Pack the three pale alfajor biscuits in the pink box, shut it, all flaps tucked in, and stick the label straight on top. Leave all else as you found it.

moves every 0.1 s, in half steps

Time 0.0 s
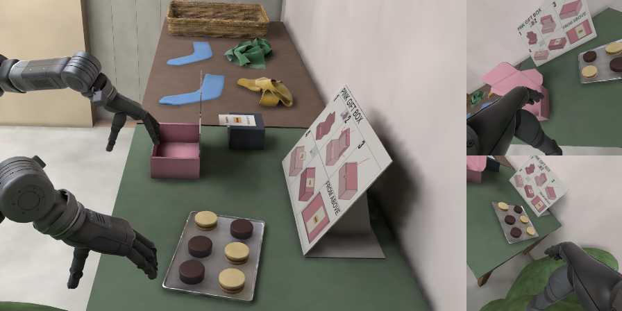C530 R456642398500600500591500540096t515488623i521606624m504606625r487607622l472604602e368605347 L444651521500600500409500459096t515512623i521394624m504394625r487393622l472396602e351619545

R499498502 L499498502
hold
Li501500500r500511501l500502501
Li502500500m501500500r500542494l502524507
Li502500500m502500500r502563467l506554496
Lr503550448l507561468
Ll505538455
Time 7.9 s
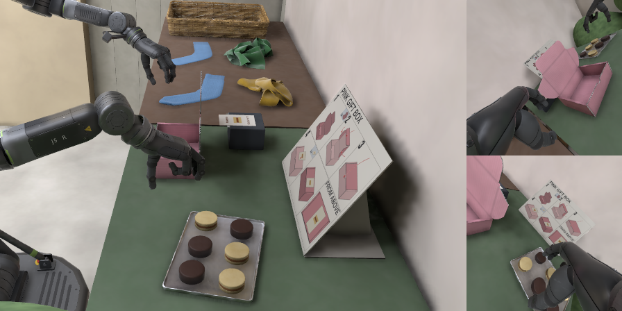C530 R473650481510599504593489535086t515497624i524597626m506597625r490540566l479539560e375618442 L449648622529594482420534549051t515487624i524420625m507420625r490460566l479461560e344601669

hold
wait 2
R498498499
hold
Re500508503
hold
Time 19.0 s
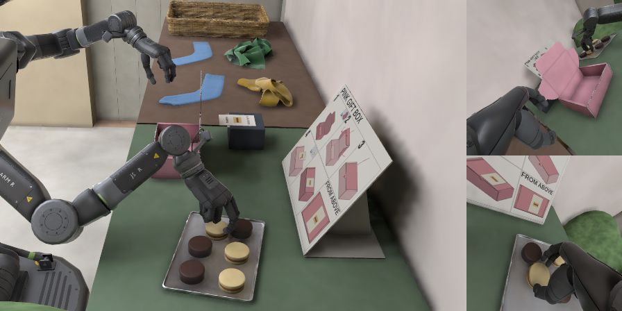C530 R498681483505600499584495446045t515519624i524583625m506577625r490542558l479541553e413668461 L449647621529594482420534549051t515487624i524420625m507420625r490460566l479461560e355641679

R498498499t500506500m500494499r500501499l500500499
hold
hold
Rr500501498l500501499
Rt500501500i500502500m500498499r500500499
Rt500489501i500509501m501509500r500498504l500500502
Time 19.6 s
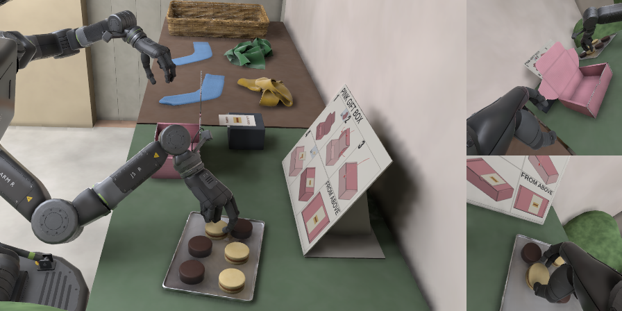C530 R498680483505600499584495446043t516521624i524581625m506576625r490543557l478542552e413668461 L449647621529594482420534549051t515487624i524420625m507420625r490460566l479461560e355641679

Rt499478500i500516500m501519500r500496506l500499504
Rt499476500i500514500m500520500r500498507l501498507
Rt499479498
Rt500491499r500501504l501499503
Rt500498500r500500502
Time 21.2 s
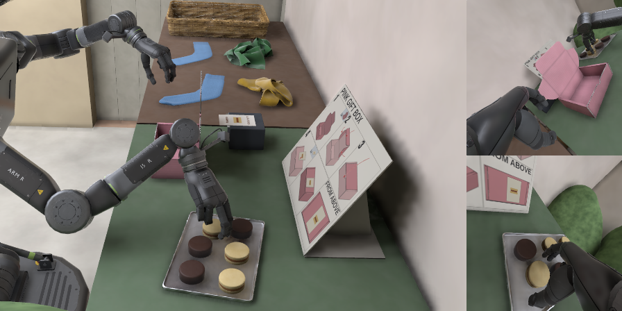C530 R496682483501600500559500419078t515500625i524594626m506593625r490540565l479539559e417667470 L449647621529594482420534549051t515487624i524420625m507420625r490460566l479461560e355641679

Rt500499499i500501500m500501500r500500501
R498498499500500500500t500499500i500501500
hold
R500498497t500505500i500494500m500494500
R504498495t500511500i500489500m500488500
R507504495t500512500i500489500m500488500
R503512497t500511500i500489500m500488500
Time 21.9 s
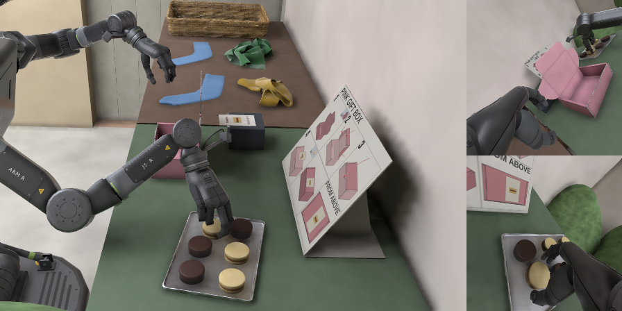C530 R497682483500600500558500419060t515509624i524584626m506583625r490540566l479539560e417666470 L449647621529594482420534549051t515487624i524420625m507420625r490460566l479461560e355641679

R498514499t500510500i500490500m500495500
R498508499t500503500i500495500m500495500
Rt499500500i500499500m500499500
Rt500505499i499498499m500497499r500500498l500501499
Rt500509499i499497499m500496499r500500497l500500497
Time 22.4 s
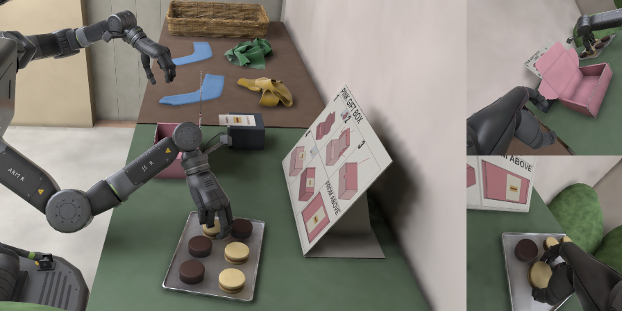C530 R497684483500600500558500419051t515512624i524578625m506578625r490540565l479539559e417667470 L449647621529594482420534549051t515487624i524420625m507420625r490460566l479461560e355641679

Rr500500497l501500497
Rt501509500i500495500m500495500r500500497l501500497
Rm500495499r500500497
Rr500500497l500500498
R496494499r500500497l500500498
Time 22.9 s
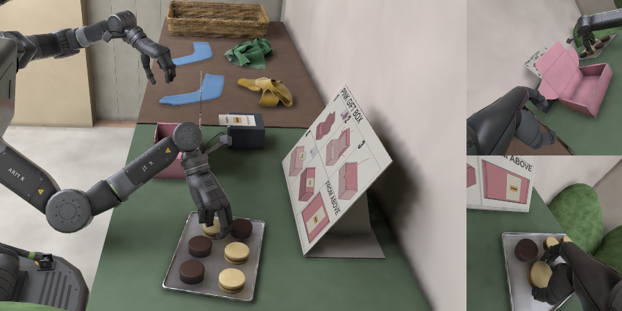C530 R497684483500600500558500419050t515513625i524578625m506578625r490540560l479539555e417667470 L449647621529594482420534549051t515487624i524420625m507420625r490460566l479461560e355641679

R491466498
R488434498r500501497l500501498
R488418498e521454484
R489424501e524418444
R488432498r499501499l500501499e519390422
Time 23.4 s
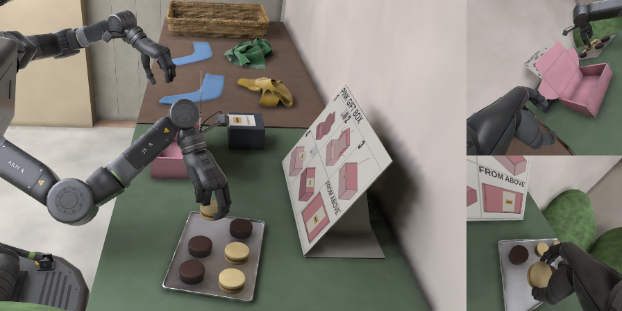C530 R495668483501600499558499419050t515513625i524578625m506578625r490541557l479540552e420658465 L449647621529594482420534549051t515487624i524420625m507420625r490460566l479461560e355641679

R484428494e512380427
R483410496e509370442
R477392499502498501500r500501499l500501499e505364457
R469386508502494501500e497372469
R457396526502484501500e491392479
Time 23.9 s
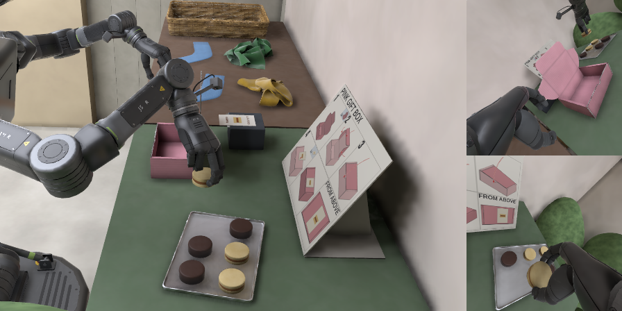C530 R489645484500600500560499420050t515513625i524578625m506578625r490542556l478542551e422626451 L449647621529594482420534549051t515487624i524420625m507420625r490460566l479461560e355641679

R438420555502468501500e486424480
R423446582502454501500e484438484
R413470600500446500500e483442486
R413486607500440500500e482434493
R418498609502438501500e489448501
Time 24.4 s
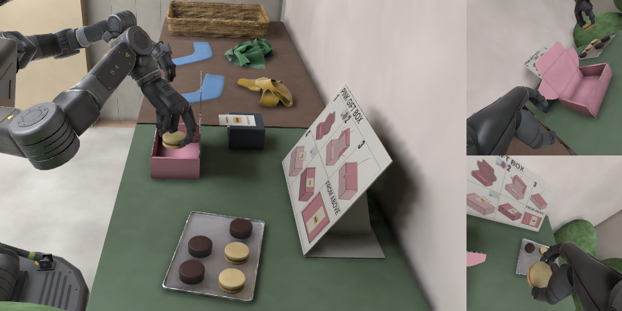C530 R471635504501600499586499448050t515513625i524578625m506578625r490542556l478542551e418608447 L449647621529594482420534549051t515487624i524420625m507420625r490460566l479461560e355641679

R430508608502436501500e501472514
R449520606502434501500e513500522
R470532603502434501500e521518525
R489544600502432501500e525536526
R504552595502432501500e527548530
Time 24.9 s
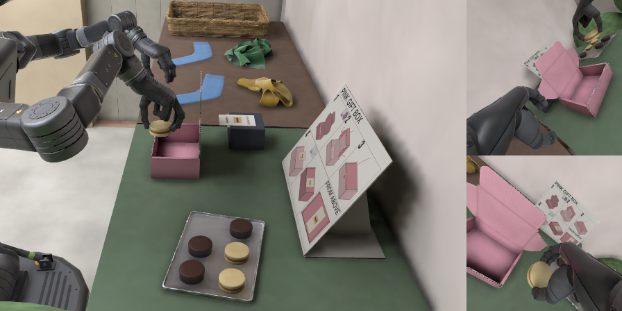C530 R460642530500600499600500502050t515513625i524578625m506578625r490542556l478542551e421607453 L449647621529594482420534549051t515487624i524420625m507420625r490460566l479461560e355641679

R518558591503432500500
R525564589503434500500
R527572583503438500500
R523576569503448497500
R514576543503466497500
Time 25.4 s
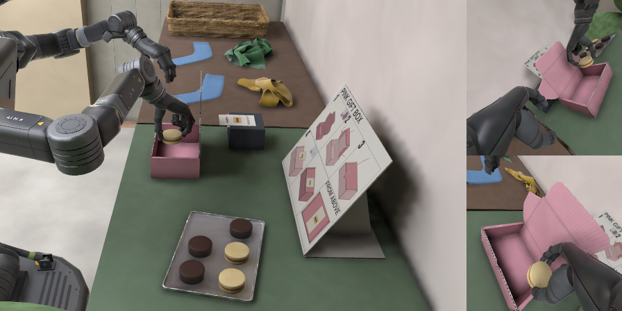C530 R466661553499600499583501556050t515513625i524578625m506578625r490542556l478542551e427620461 L449647621529594482420534549051t515487624i524420625m507420625r490460566l479461560e355641679

R507562519503484497500
R502534504e502518501
R500510500
hold
hold
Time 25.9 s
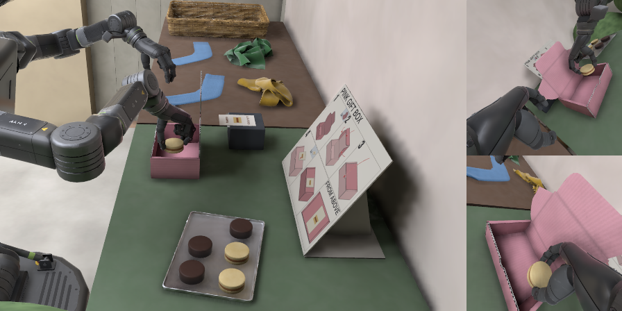C530 R466667554500600500581500559050t515513625i524578625m506578625r490542556l478542551e427624462 L449647621529594482420534549051t515487624i524420625m507420625r490460566l479461560e355641679

R498520499
R498544499
R498560499
R498558499
R498548499
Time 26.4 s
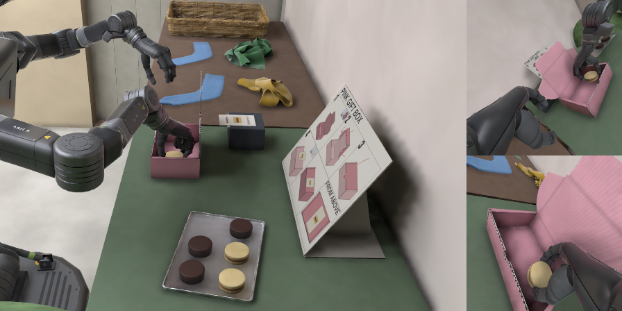C530 R466679554500600500581500559050t515513625i524578625m506578625r490542556l478542551e427630462 L449647621529594482420534549051t515487624i524420625m507420625r490460566l479461560e355641679

R498534499
R498524499
R497520497
hold
hold
R500504497
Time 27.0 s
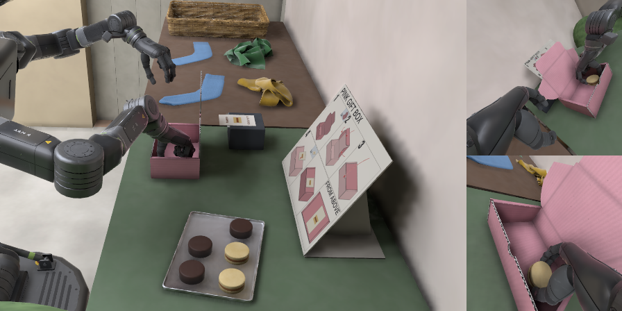C530 R466684554500600500581500559050t515513625i524578625m506578625r490542556l478542551e427634462 L449647621529594482420534549051t515487624i524420625m507420625r490460566l479461560e355641679

hold
hold
R498498499
hold
hold
hold
R498498499
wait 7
Rt500507499i499497500m500497500r500501500
Rt500503500i500499500m500499500
Rt500499500i500501500m500501500r500499500
Rt500499500i500501500r500499500
Rt500498500i500502500m500502500
Rt500498500i500503500m500503500
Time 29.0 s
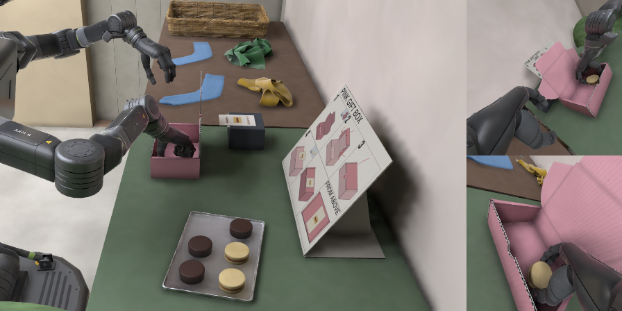C530 R466684554500600500581500559055t515510625i524580626m506580625r490542556l478542551e427634463 L449647621529594482420534549051t515487624i524420625m507420625r490460566l479461560e355641679

Rt500495500i500506500m500506500r500500501l500500501
Rt500491500i500511500m500511500r500500503l500498504
Rt500487500i500515500m500515500r500499504l500499503
Rr500499507l501498505
Rr500499505l500500503
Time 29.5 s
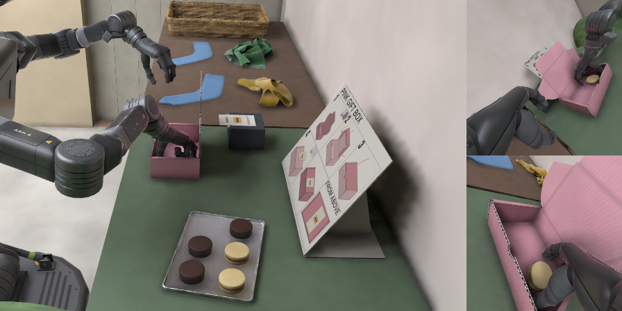C530 R466684554500600500581500559085t515496625i524596626m506596625r490541562l478540556e427634463 L449647621529594482420534549051t515487624i524420625m507420625r490460566l479461560e355641679

Rt500499500r500499504l500500503
Rm500501500r500500502l500500502
Rr500500502
R498494499
R498468496l501500501
R498436496500498500500
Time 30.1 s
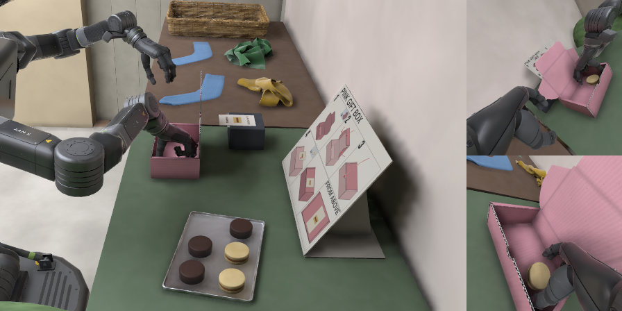C530 R466680554500600500581500559086t515496625i524597626m506597625r490540566l479540559e427633462 L449647621529594482420534549051t515487624i524420625m507420625r490460566l479461560e355641679

R495406496
R488396495l500499501
R479390475500502500500e494442482
R474392447500506500500e482442459
R473400417500510500500e468450436
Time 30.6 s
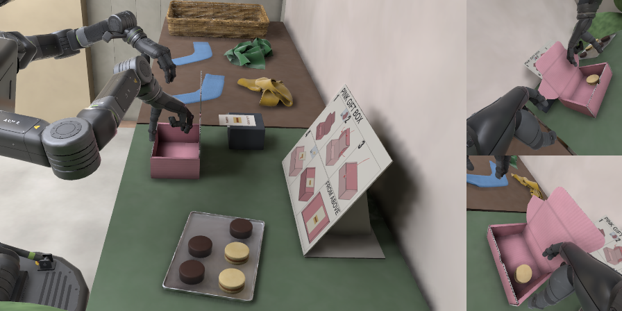C530 R462654548501600500582499558086t515496625i524597626m506597625r490540566l479539560e425620458 L449647621529594482420534549051t515487624i524420625m507420625r490460566l479461560e355641679

R474408394500510503500
R483418381500510503500
R498430375499510502500
R522446372500510500500
R544464370500508500500e445502435
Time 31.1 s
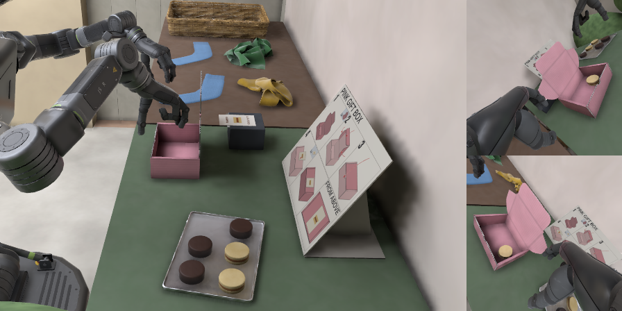C530 R463637517500600501587499550086t515496625i524597626m506597625r490540566l479539560e412615438 L449647621529594482420534549051t515487624i524420625m507420625r490460566l479461560e355641679

R566484372e456506453
R578498380499502502500e472508471
R586506382499502502500
R587506385500504500500
R585504386
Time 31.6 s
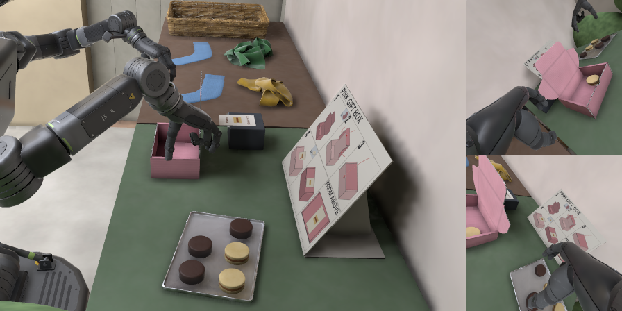C530 R481637490499600501588501548086t515496625i524597626m506597625r490540566l479539560e405617431 L449647621529594482420534549051t515487624i524420625m507420625r490460566l479461560e355641679

R584508385498504499500
R579520397
R573538410
R559558440e519514518
R542574465e511522512
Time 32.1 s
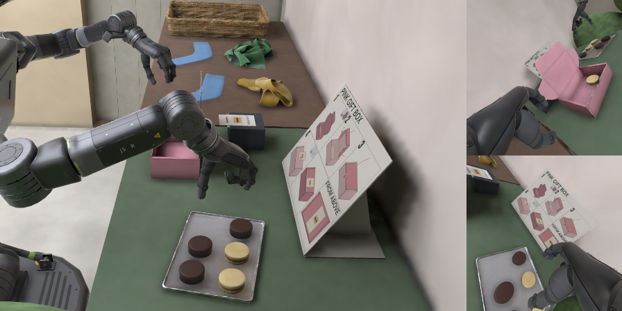C530 R502646465499600501588501547086t515496625i524597626m506597625r490540566l479539560e410620434 L449647621529594482420534549051t515487624i524420625m507420625r490460566l479461560e355641679

R530586483e511528509
R525590492
R522590495
R522592495
R521584494
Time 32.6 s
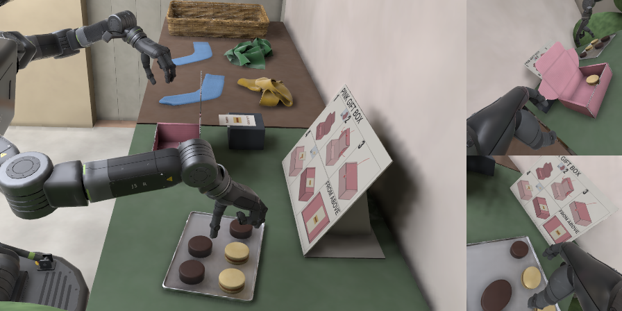C530 R509670463499600500588501547086t515496625i524597626m506597625r490540566l479539560e412628437 L449647621529594482420534549051t515487624i524420625m507420625r490460566l479461560e355641679

R517572496
R510546498
R503518500
hold
R497496500
hold
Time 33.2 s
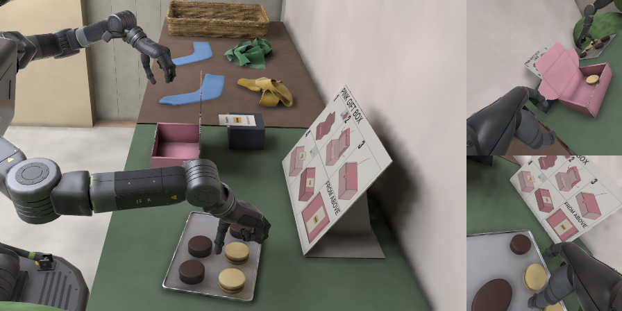C530 R511678462499600500589500547086t515496625i524597626m506597625r490540566l479539560e414633440 L449647621529594482420534549051t515487624i524420625m507420625r490460566l479461560e355641679

hold
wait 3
R496508502501502498500t500504500i500496500m500495500
R496520502t500509500i500490500m500489500
R497528500t500510500i500489500m500488500
R500524500t500509499i500489499m500488500
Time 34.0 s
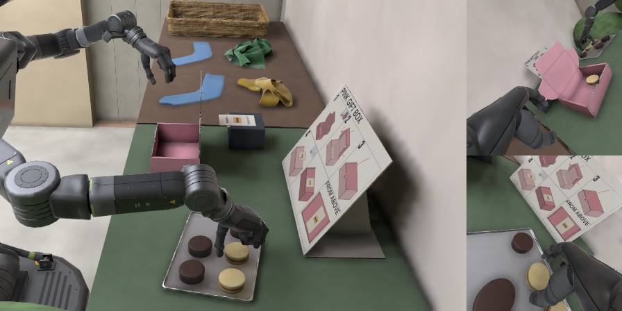C530 R511682462500600501589500546069t515504625i524588626m506588625r490540566l479539560e413634439 L449647621529594482420534549051t515487624i524420625m507420625r490460566l479461560e355641679

R499514502t500509500i500489500m500488500
R497504500t500510500i500490500m500490500
Rt500510500i500495500m500495500
Rt500500499i499500500m500499500
Rt500504499i499498499m500498499r500500499l500500499
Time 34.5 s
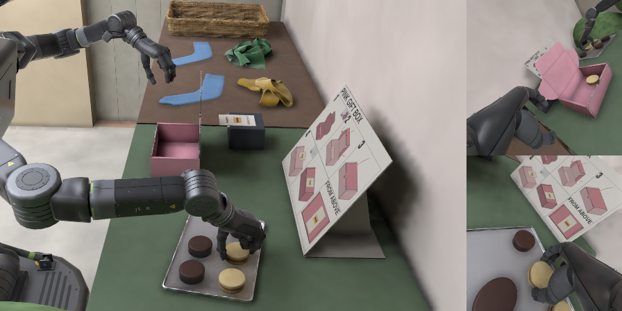C530 R511684462500600501589500546052t515511624i524579626m506578626r490540566l479539560e413635439 L449647621529594482420534549051t515487624i524420625m507420625r490460566l479461560e355641679

Rt500507499i499496499m500496498r500500497l501500497
Rm500496499
Rt500509500i500495500m500495499r500500497l501501497
Rr500500497l501501497
Rr500500497
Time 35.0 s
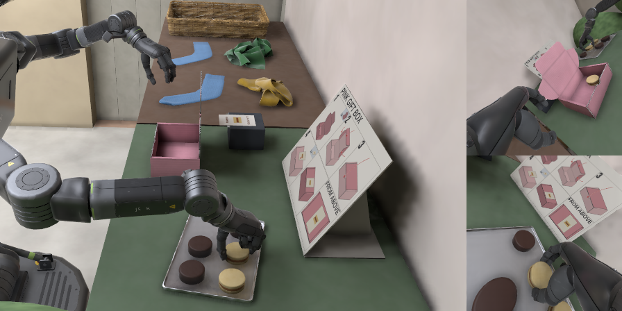C530 R511684462500600501589500546051t515511624i524577625m506577625r490540561l479540555e413635439 L449647621529594482420534549051t515487624i524420625m507420625r490460566l479461560e355641679

Rr500500497l500500498
R494478500
R489446501t501510499r500501497l500500498e496472489
R484412500
R480392499
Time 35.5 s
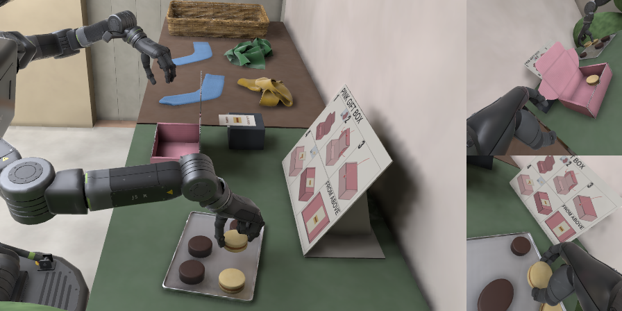C530 R509672462500600500589500546050t515512624i524577625m506577625r491541558l479540553e412631437 L449647621529594482420534549051t515487624i524420625m507420625r490460566l479461560e355641679

R480384499t500509499r499501498l500501499
R479382500
R475386505
R468388513r500502499l500501499e495454496
R455402535500498500500e488460490
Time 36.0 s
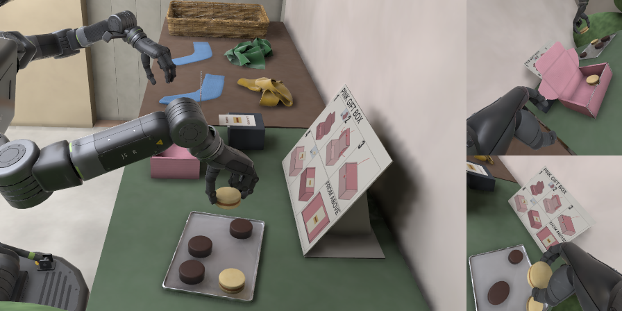C530 R502644464500600501589499546050t515512624i524577625m506577625r490543556l478541551e410620435 L449647621529594482420534549051t515487624i524420625m507420625r490460566l479461560e355641679

R437422565e480474483
R424454587499498502500e477486481
R416476602
R414490608500498500500
R414496611502496501500
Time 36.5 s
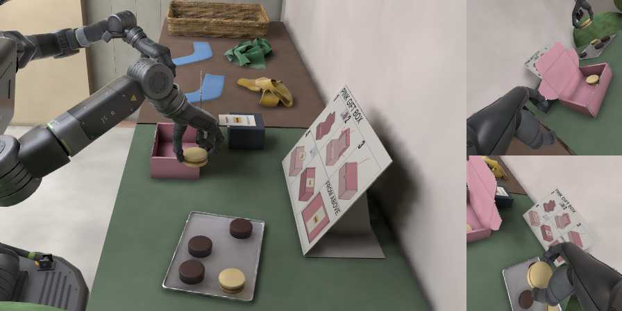C530 R483635488501600500588499547050t515512624i524577625m506577625r490543556l478542551e405616430 L449647621529594482420534549051t515487624i524420625m507420625r490460566l479461560e355641679

R414496611
R414496611e514488514
R418498616500496500500e523482525
R425504617500494500500
R441514620502492501500
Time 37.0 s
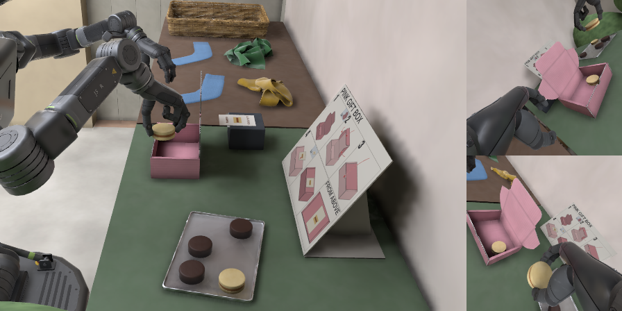C530 R463636517501600500587499550050t515512624i524577625m506577625r490543556l478542551e409614435 L449647621529594482420534549051t515487624i524420625m507420625r490460566l479461560e355641679

R460528625502490501500
R481540628499486502500e561502580
R499552628500484500500e560508593
R515556622500484500500e553516592
R519558620503482500500e548524598
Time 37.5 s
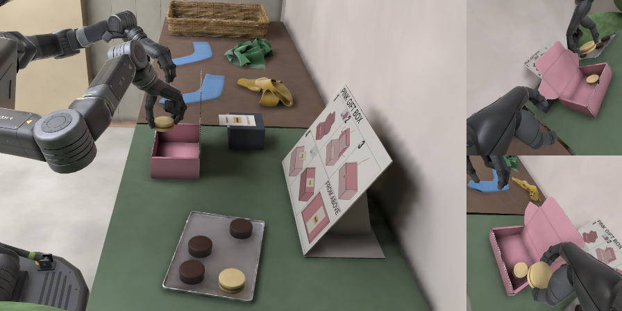C530 R461648549500600499580501561050t515512624i524577625m506577625r490543556l478542551e424615456 L449647621529594482420534549051t515487624i524420625m507420625r490460566l479461560e355641679

R521560615501482498500e539528593
R520564603501484498500
R516568577501488498500
R508570543
R504552514501498498500
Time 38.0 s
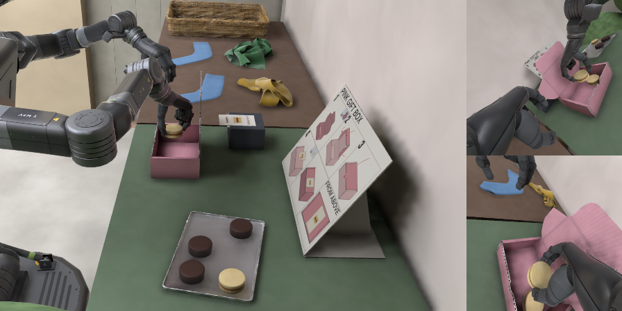C530 R465665569500600499573501569050t515512624i524577625m506577625r490543556l478542551e431623475 L449647621529594482420534549051t515487624i524420625m507420625r490460566l479461560e355641679

R502526501
hold
hold
hold
hold
hold
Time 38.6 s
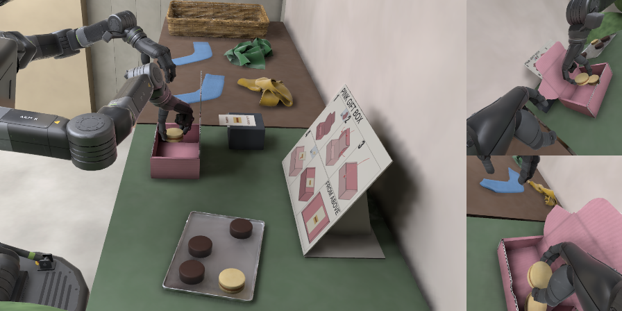C530 R465667570500600500573500569050t515512624i524577625m506577625r490543556l478542551e431626475 L449647621529594482420534549051t515487624i524420625m507420625r490460566l479461560e355641679

R500498494
R500498494
hold
hold
R498520499
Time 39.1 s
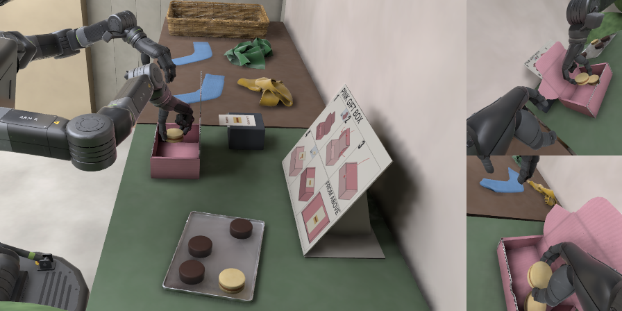C530 R465667569500600500573500569050t515512624i524577625m506577625r490543556l478542551e431626475 L449647621529594482420534549051t515487624i524420625m507420625r490460566l479461560e355641679

R497544497
R497558497e498528499
R500556497e498526499
R500546497e498522499
R497534497
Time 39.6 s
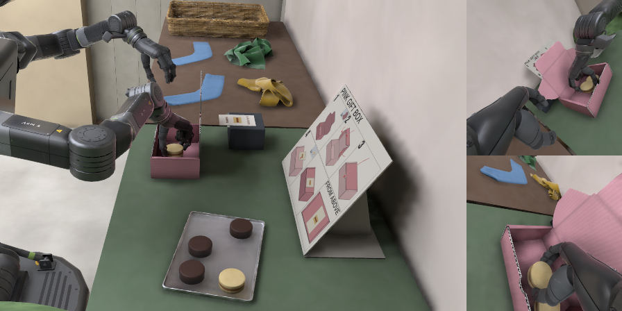C530 R465681569500600500573500569050t515512624i524577625m506577625r490543556l478542551e430632475 L449647621529594482420534549051t515487624i524420625m507420625r490460566l479461560e355641679

R498524499
R498520499
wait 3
Rt501507500i500496500m500497500
Rt500502500i500499500m500499500
Rt500499500i500501500m500501500
Rt500499500m500501500
Rt500498500i500502500m500502500
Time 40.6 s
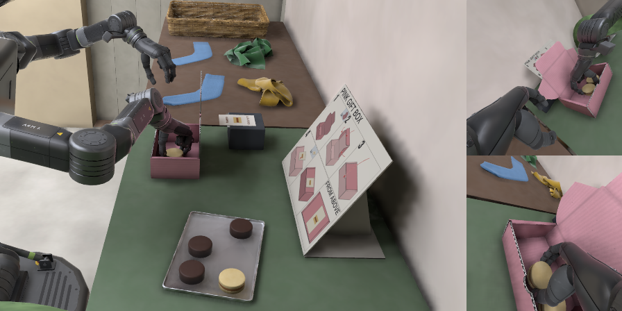C530 R465684569500600500573500569053t515510624i524578625m506578625r490543556l478542551e430634475 L449647621529594482420534549051t515487624i524420625m507420625r490460566l479461560e355641679

R498500499t500498500i500503500m500503500
Rt500495500i500507500m500507500r500499501l500499501
Rt500491500i500512500m500512500r500499502
Rt500487500i500515500m500516500r500498506l501498505
Rt500491500i500511500r500499504l501499504
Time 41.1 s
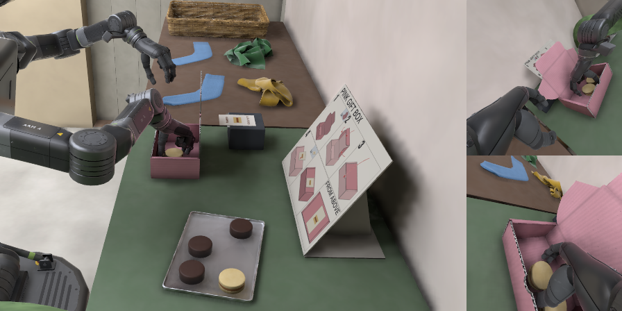C530 R465685569500600500573500569076t515500624i524592626m506591625r490542558l478540553e430634475 L449647621529594482420534549051t515487624i524420625m507420625r490460566l479461560e355641679

Rt500496500r500499507l501498504
Rr500499505l500500504
Rr500499503l500500504
Rr500500502l500500502
R498492496
